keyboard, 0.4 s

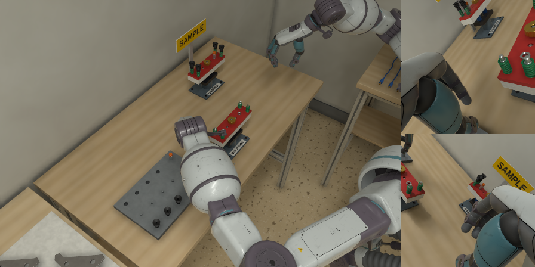R 316 884 1146, 0 100 0, -98 0 19, 40, tips 22 27 153, 34 88 155, 9 89 154. L -40 1025 853, -1 100 6, 25 6 -97, 11, tips 21 -36 153, 23 -81 155, 9 -54 93. Camera 1123, 0 75 66, 100 0 0

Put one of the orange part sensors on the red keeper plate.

L> a15 f25 s37 q8
